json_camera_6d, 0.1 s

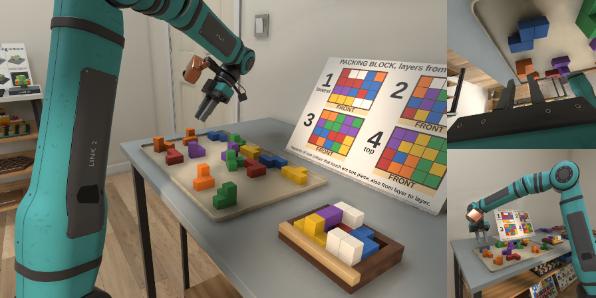R -73 -105 952, -55 83 -4, 51 30 -81, 27. Camera 321, 0 -94 -35
{"arm": {"position": [-0.073, -0.105, 0.952], "rotation": [0.660, 0.463, 0.592, 0.509, 0.304, -0.805], "gripper": 0.027}}

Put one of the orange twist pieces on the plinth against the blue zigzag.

{"arm": {"position": [-0.074, -0.103, 0.952], "rotation": [0.660, 0.463, 0.592, 0.509, 0.304, -0.805], "gripper": 0.027}}
